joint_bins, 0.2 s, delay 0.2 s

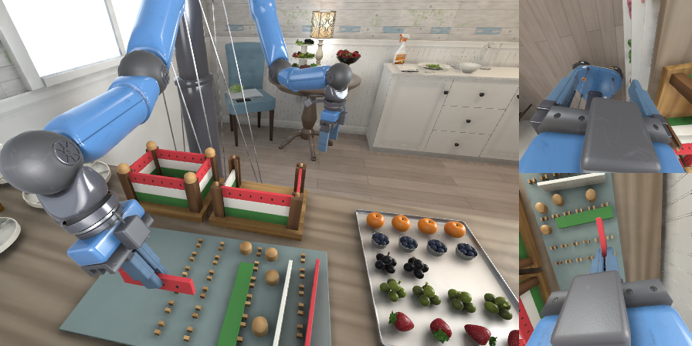R joints 57 51 42 22 -88 -80, 497 -706 178, 35 15 -92, 39 -92 0, 7. L joints -27 26 80 0 -106 27, 532 -15 124, 0 0 -100, 0 -100 0, 94. Torso joints 764. Base. Camera 768 -806 539, -46 68 -57, 83 55 -1

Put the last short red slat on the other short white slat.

125 100 179 129 108 140 0 128 128 129 128 128 128 255 128 128 128 128
